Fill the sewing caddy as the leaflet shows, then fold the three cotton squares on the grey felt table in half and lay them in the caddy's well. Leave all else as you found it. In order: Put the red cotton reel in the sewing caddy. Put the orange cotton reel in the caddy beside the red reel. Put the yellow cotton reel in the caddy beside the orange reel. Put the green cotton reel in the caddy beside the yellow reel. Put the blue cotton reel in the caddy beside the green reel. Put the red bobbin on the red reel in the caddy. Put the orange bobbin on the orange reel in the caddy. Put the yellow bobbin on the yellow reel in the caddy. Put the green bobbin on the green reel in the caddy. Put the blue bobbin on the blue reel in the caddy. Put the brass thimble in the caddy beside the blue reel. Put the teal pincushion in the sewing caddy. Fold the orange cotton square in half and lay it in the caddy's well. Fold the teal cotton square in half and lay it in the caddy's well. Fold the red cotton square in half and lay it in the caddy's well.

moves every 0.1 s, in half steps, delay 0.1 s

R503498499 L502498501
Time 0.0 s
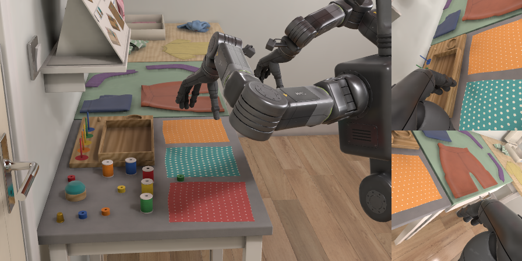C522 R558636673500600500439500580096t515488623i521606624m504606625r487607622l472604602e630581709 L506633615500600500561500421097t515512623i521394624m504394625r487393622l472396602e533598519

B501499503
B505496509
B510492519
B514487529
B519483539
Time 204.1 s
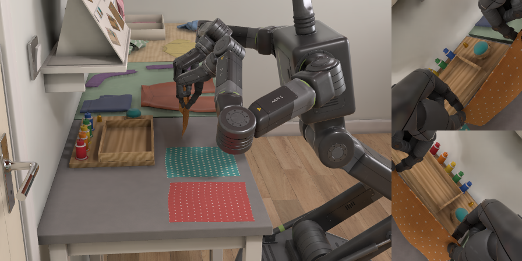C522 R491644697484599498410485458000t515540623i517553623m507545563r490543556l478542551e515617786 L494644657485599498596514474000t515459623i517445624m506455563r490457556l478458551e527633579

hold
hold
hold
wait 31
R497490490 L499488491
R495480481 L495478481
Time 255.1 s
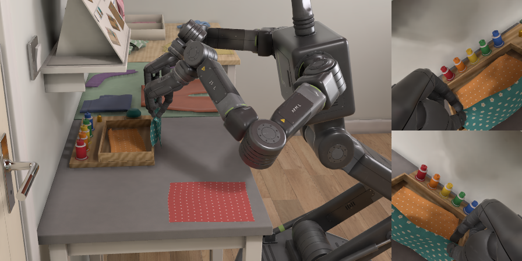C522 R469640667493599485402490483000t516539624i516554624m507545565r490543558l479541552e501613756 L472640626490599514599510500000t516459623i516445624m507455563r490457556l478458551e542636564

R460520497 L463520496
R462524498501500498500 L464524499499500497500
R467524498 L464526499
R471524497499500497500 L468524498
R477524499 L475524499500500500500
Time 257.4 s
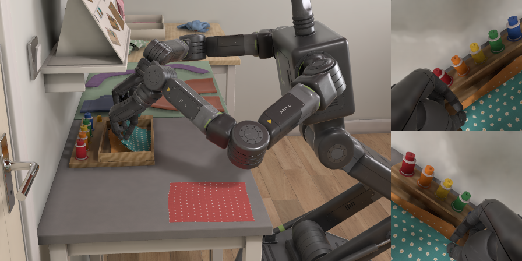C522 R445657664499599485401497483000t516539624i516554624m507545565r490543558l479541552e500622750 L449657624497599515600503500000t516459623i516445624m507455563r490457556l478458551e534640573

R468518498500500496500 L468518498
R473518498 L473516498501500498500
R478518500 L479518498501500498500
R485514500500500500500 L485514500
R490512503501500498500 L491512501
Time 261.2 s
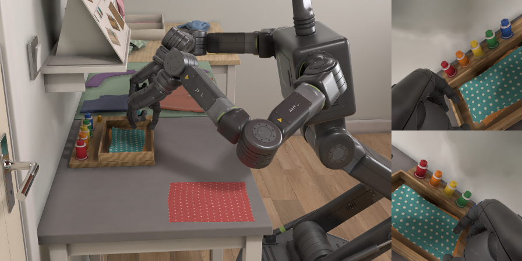C522 R461647663499599485402496483021t515522624i515572625m507543574r490540566l478539560e501618751 L464646620497599514600503500021t515478624i515428625m506456574r490460566l478460559e540636564

B491546499
B490555500
B489560499
R500498500 B488562499
B488560498
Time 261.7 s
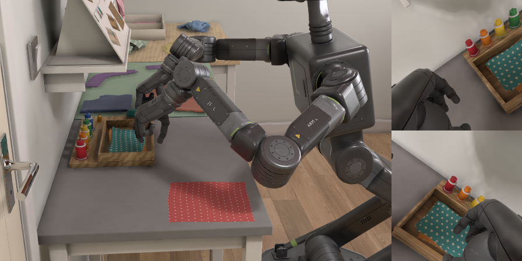C522 R469647636499599485401496483021t515522624i515572625m507543574r490540566l478539560e508618727 L472647593497599514600503500021t515478624i515428625m506456574r490460566l478460559e547636540

B489557499
B491550499
B492542499
B494531499
B496519500
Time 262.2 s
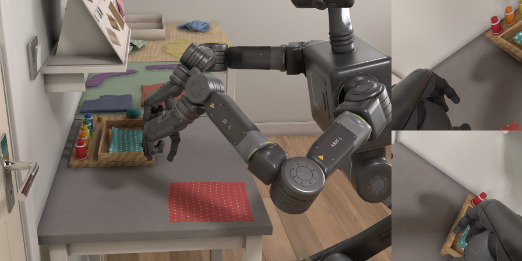C522 R476647610499599486401497484021t515522624i515572625m507543574r490540566l478539560e516618700 L479647567497599514600503499021t515478624i515428625m506456574r490460566l478460559e554636513

hold
hold
hold
hold
hold
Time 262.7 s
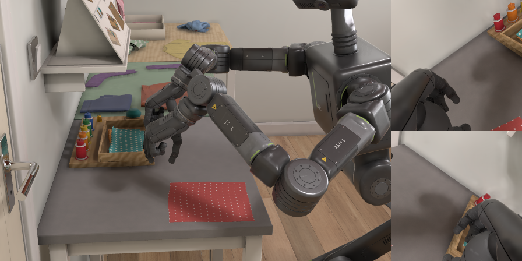C522 R477647608499599485401497484021t515522624i515572625m507543574r490540566l478539560e518618695 L480647565497599514600503499021t515478624i515428625m506456574r490460566l478460559e555636509

hold
hold
hold
R516498491t500499500i500501500 L516498491t500501500
R532500478501502498500 L532500478501502498500i500499500
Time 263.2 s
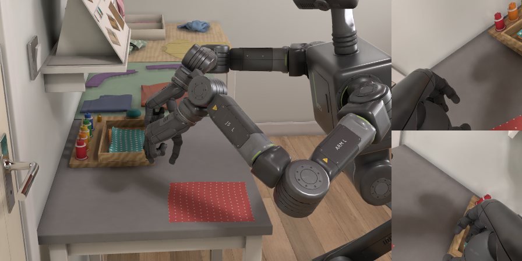C522 R477647607499599485401496484021t515522624i515572625m507543574r490540566l478539560e517618695 L480647564497599514600503499021t515478624i515428625m506456574r490460566l478460559e556637508

R549502463500502496500 L546502464501502496500
R557506458500502496500 L555506459500502496500
R560512457500502496500 L555512459500504496500
R557518458500502496500t500499500 L553518463500504496500t500501500
R553522463500502494500 L548522465500504494500
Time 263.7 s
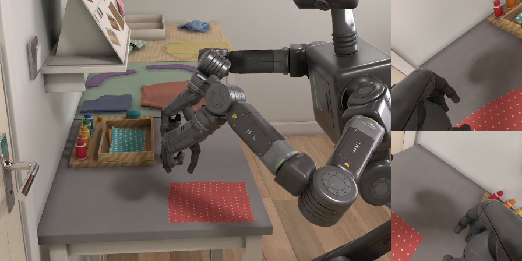C522 R490649597502599485401500485022t515521624i515573625m507543574r490540566l478539560e516619687 L493649555500599514600500497023t515479624i515427625m506456574r490460566l478460559e567636500

R549524468502504494500i499501500e498508461 L547524467i500499500
R547526469500504496500e500508461 L544526470500502496500
R544528470500502496500i500501500 L541528473500502496500
R541532473500502496500 L536530475500504494500
R537534478500502496500 L533532476
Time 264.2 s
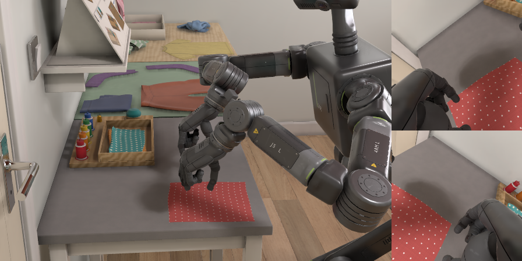C522 R502656588506599485401504488023t515520624i515574625m507543574r490540566l478539560e516622677 L504657546505599514600496495024t515479624i515426625m506456574r490460566l478460559e583634492

R531538482 L529536481
R527540485 L526540484
R521536491 L519536490
R515526495 L513526494
R507514498 L507512498
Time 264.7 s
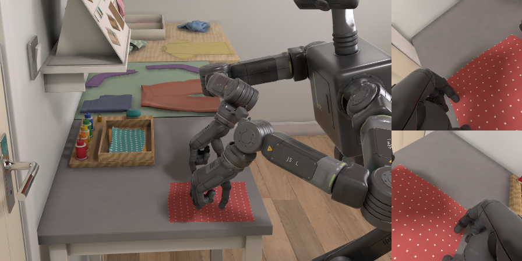C522 R509666583507599485401506489023t515520624i515574625m507543574r490540566l478539560e517628672 L510666542507599515600494494024t515479624i515426625m506456574r490460566l478460559e594631488

hold
hold
hold
R501502503 L501502503
R501506503 L499508502
R501512503502502501500 L499514502
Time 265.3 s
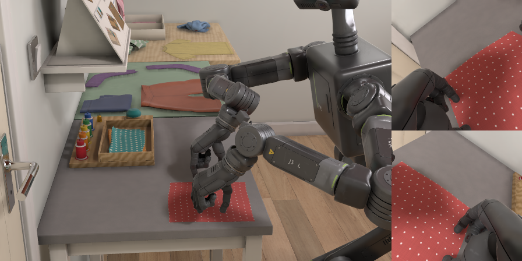C522 R509668583508599485401506489023t515520624i515574625m507543574r490540566l478539560e517629671 L510668541507599514600494494024t515479624i515426625m506456574r490460566l478460559e596631488

R500516504 L499516502500502500500
R502514505 L500512504
R502508505 L500508504
hold
Rt500501500i499498500 Lt501499500i500501500
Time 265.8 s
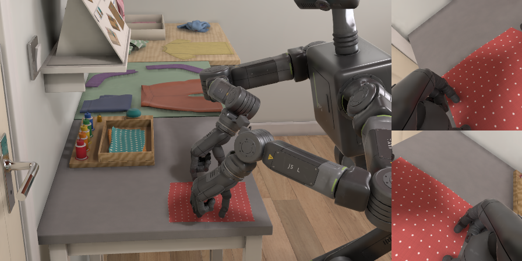C522 R509671584507599486401505489023t515520624i516574625m507543574r490540566l478539560e518631671 L510671541506599514600495493023t515479624i515427625m506456574r490460566l478460559e596632488

R501504503500500500500t501505500i500496500r500500499l501500499 L501504503502500501500t501496500i500503500
R499504502t501509499i501492499m500500497r500500497l501501498e499494497 L501504503t501491499i501507499m500500497r500500497l501500498
R499504502501500503500t501513497i501487497l501501497 L501504503500500500500t501487497i501511498
Rt501509498i501490498m500500497r500500497 L501504503500500500500t500491498i501509498m500500497r500500497l501499497
R501502503501500503500t500508498i500491498m500500497r500500497l500500498 L501502503499500502500t500492498i501509498m500500497r500500497
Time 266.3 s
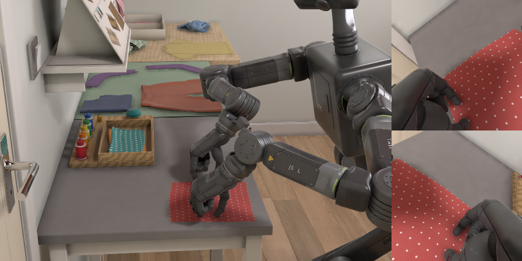C522 R508671584505599486401503490008t516531623i516565624m507543571r490540563l479540557e518630672 L509671541504599515600497493009t516469622i516434624m506456571r490460563l479460557e596632488

Rt500502500i500497500m500500497r500500497l500500498 L501500503t499507502i499495502m500500503r500500503l500501503
R500498500499500502500t499493502i499507502m500500504r500500504l500499503 L501498503499500502500t499506502i499495502
R500498500499500502500t499497501i499502501m500500504r500500504 L499498502t500500501i500500501m500500502r500500502l500501501
R497500501t500505499i500496499m500500501r499501500l500501500 L497500501t501490498i501508498m500500497r500500497l500500497
Rt501508498i501493499m500500497r500500497l501500497 L495500502t501489497i501509498l501500497
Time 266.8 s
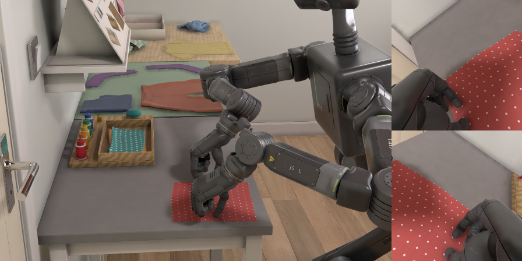C522 R508671583503599486401501490006t515532623i516563624m507543572r490540565l479539559e518630671 L509671541503599515600498493008t515469623i516437624m506457573r490460565l479461558e596632488

R497500503t501506499i501495499r500500497l501500497 Lt500493498i500505499m500500497r500500497l501499497
Rt500501501i500500501m500500497r500500497l501500498 Lt499500501i499499501m500500497r500500497l501499498
Rt499497501i499503501m500500497l500500498 Lt500504502i499496502m500500497l500500498
Rt499496501r500501498l500501498 L504498501t500504502i499495502m500500497r499499498l500499498
Rt499497501i499503501m500501499l500501499 Lm500499499l500499499
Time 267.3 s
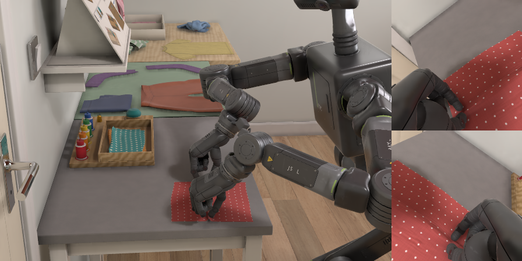C522 R507671584503599486401502490000t516537622i516559623m507543567r490541560l479539554e518630671 L508671542503599515600498493000t516463623i516443623m506457567r491460560l479460554e596632488

Rm500501501r500501501l500501501 Li499497501m500500501r500499501l500500501
Rt500498501m500500502l500500502 Lm500500502
R502496501t500497501i500503501m499500503r500500502 L499496502t499502501m500500503r500500502l500501502
R502490501i499503501r500499502l500499502 L499492502i499497501m500500503r500500502l500500502
R499486502m500500502 L499488502
R501484503m500500502r500500502 L501484503m500500502r500500502l501500502
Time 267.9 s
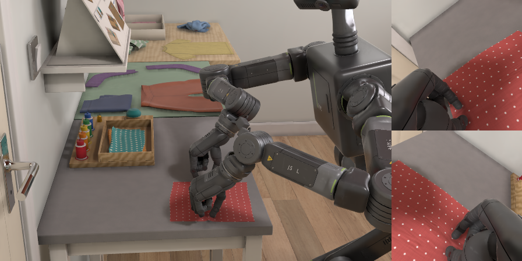C522 R507670584503599486401502490004t515534624i516562625m506544570r491541562l479540556e517630671 L508671541503599515600498493003t515465624i516439625m507456570r490459562l478460556e596632489

R506488502499502502500t500497500i500502500m500500502l501500501 L506486502499502502500t500503500i500498500m500500502
R510492502t500492501i500506501m500500502r500500502l500500502 L507492503t500507500i500494500m500500502r500500502l500500502
R514496503499502502500t500490501i500508501m500500502r499500502 L510494502501502503500t500510500i500492500m500500502r500500502l500500502
R516494504499502502500t500491500i500507500m500500502l500500502 L512494503501502503500t500508500m500500502
R514496503m500500502r500500502 L512494503499502502500r500501501l500501501
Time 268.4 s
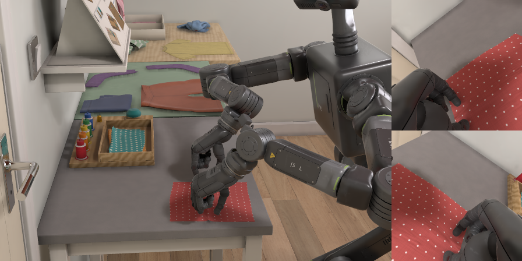C522 R509669584502599486400500491016t515525625i515569626m506544573r490541565l478539558e517629671 L509669542502599515600499492015t515473624i516432625m507457573r490459565l479460559e597631488

R510496502499502502500t500498500 L507496503
R507498503 L504496501
hold
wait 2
R500500500 L502500501
R500502500 L502504501
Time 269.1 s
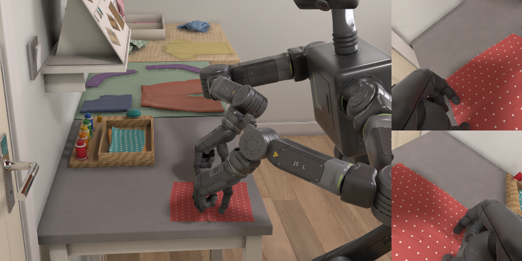C522 R511668584501599485400500492021t515522625i516572625m506544574r490541566l479539559e518629670 L510668542502599515600500491018t515476624i515430625m507457574r490460566l478461559e598629488

R501506503501500498500 L501508503
R501510503 L501510503
R501512503 L501510503
R501510503 L501508503
R501506503 L501506503
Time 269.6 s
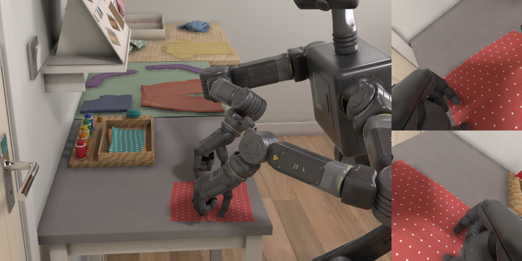C522 R511671584502599486400500492021t515522625i516572625m506544574r490541566l479539559e518630670 L510671542502599515600500491018t515476624i515430625m507457574r490460566l478461559e599630488

R501506503 L504506501
hold
Lt501501501
Ri499500500 Li500499500
Rt499503500i499499500 Lt500496500i500504500
Rt500504500i500498500 L501506503t501491498i501509498m500500497r500500497l501500498
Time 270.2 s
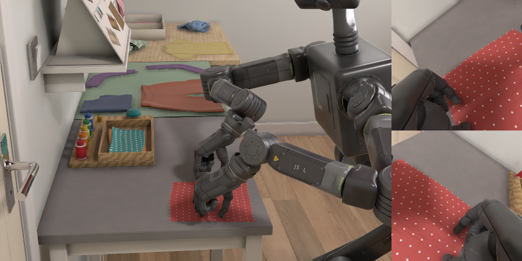C522 R511671584502599485400501492021t515522624i515572625m506544574r490541566l479539559e518631670 L510671542501599515600500491018t515475624i515430625m507457574r490460566l478461559e599630488

Rt501509498i501493499m500500498r500500498l500500499 Lt501486497i501513497
Rt501515497i502487498m500500497r500500497l501500497 Lt501486497i501511497m500500497r500500497l501499497
Rt501515496i501487497m500500497 Lm500500497r500500497
Rt501510498i501490498m500500497r500500497l501501497 Li500502500m500500497l501500498
Rt500503500i500496499m500500497r500500497 Lt500500501i500498502m500500497r500500497l500500498
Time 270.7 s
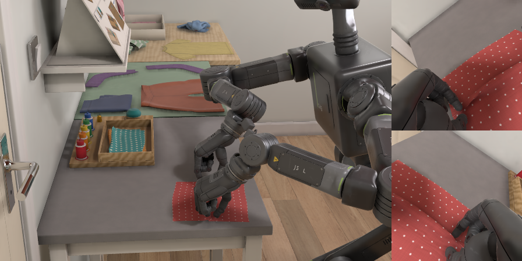C522 R510671584501599485400500492003t516535622i516562624m507543572r490541564l479539557e518631670 L510672542502599515600500491000t516463622i517444622m507457570r491460562l479460556e599630488

Rt499487503i498512503m500500502r500500502l500500502 Lt499502501i499496502m500500497l500500498
Rt499492503i499507503m500500505r500500504l500499504 Li499497501m500500497r499499498l500500498
Rt499498501i499501501m500500503r500500502l500499502 Lt499503501m500499498l500499499
Rt500503500i500497500m500500497r500500497l500500498 Lt499504502i499497502m500499501r499498500
Rt500508498i501492498m500500497r500500497 Lt500500501i500501501r500499501l500499501
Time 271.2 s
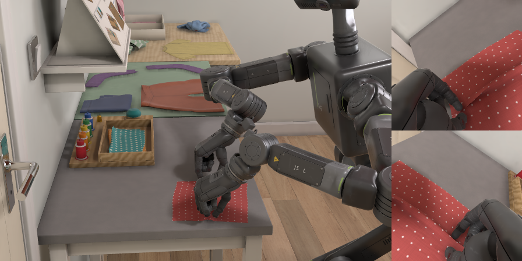C522 R511671584501599485400500492005t516533623i516562625m507543573r490541565l479539559e518631670 L510671542501599515600500491000t516462622i516443623m507456565r490460559l479460553e599630488

Rt500511497i501489497m500500497r500500497l501500497 Lt500495499i501505499r500499500l500499500
Rt500510497i501490497m500500497r500500497l501501498 Lt500491497i501508497m500500499r500499498l500499499
Rm500500497l501501498 Lt500491497i501508497m500500497l500499498
Rt500506498m500500497r499500497l500500498 Lr500499498
Ri501495498m500500497l500500498 Ll500500498
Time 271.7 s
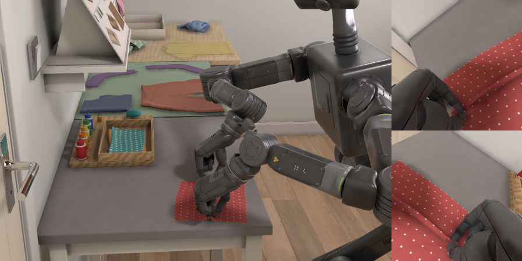C522 R511671584502599486400500492000t516540622i517554623m507543568r491541560l479540554e518631670 L510672542501599515600500491000t516459622i517447623m507455565r490458558l478458553e599630488

Rt500507498m500500497r500501497l500500498 Lr500499499
Ri501494498m500500497r500501498l500501498 Lm499500499
Rm500501498 Li501506498
Rr500501499l500501499
Lt500493498
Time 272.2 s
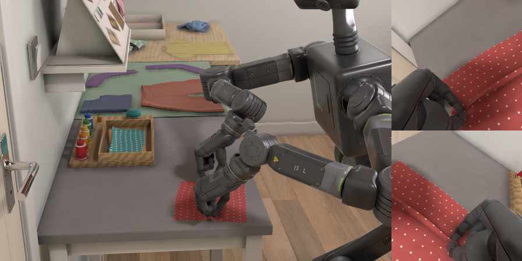C522 R511671584502599485400500492000t516540622i517554623m507544563r490541557l478541551e518631670 L510671542501599515600500491000t516459622i517447623m506455563r490457556l478458551e599630488

Rr500502499
R499498502 L502498501
R499494502 L502496501i501507498
R499490502 L501490503
R502484501 L501484503i501505499
R504482501 L501482503t500499500i500501500m500499500r500500499
R503482503t500507498 L503482503t500500501i500501500r499500500
